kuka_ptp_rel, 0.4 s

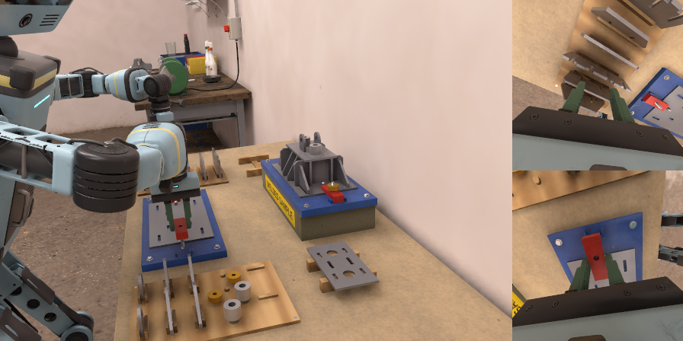R joints 99 39 -91 114 -103 86 -15, 427 -152 73, 0 0 -100, -100 1 0, 28. L joints 95 72 -76 114 84 -89 56, 427 381 128, 0 -1 -100, 26 -96 1, 46. Torso joints 447. Base. Camera 411 -1134 536, 20 92 -33, 97 -24 -7

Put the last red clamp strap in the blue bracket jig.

R: PTP_REL {A1 -0.59, A2 0.07, A3 -0.34, A4 -0.07, A5 -0.71, A6 -0.49, A7 -0.01}
R: GRIP(0.0)
